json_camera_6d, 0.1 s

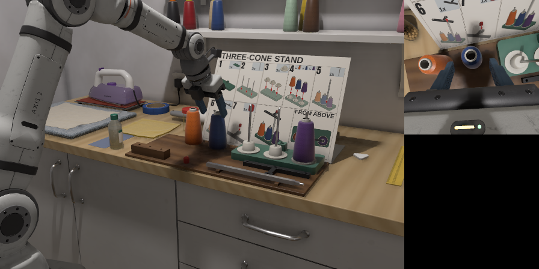R 32 -69 1165, 31 71 63, 79 18 -58, 63. Camera 421, -1 -95 -31
{"arm": {"position": [0.032, -0.069, 1.165], "rotation": [0.527, -0.680, 0.509, 0.792, 0.176, -0.585], "gripper": 0.063}}

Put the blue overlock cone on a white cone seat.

{"arm": {"position": [0.040, -0.050, 1.182], "rotation": [0.525, -0.682, 0.509, 0.792, 0.172, -0.586], "gripper": 0.063}}
